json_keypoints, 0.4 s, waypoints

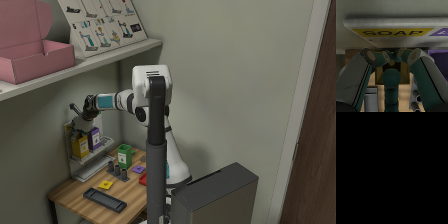R 743 144 1035, 51 21 -83, -37 -82 -44, 29, tips 0 -12 147, 12 -3 147, 21 28 148, 12 -17 93, -32 -11 147. Camera -601 530 1802, 74 -51 -43, -56 -83 2
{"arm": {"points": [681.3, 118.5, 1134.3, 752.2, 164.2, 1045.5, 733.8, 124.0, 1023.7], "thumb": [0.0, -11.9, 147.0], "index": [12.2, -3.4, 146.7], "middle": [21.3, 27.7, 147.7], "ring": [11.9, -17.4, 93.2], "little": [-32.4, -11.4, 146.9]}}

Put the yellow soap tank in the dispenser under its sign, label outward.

{"arm": {"points": [681.7, 118.4, 1134.8, 753.9, 167.2, 1047.6, 732.8, 120.9, 1022.7], "thumb": [0.0, -12.4, 146.9], "index": [11.6, -3.5, 146.5], "middle": [28.5, 37.5, 147.7], "ring": [12.3, -17.3, 93.5], "little": [-43.6, -14.6, 146.3]}}
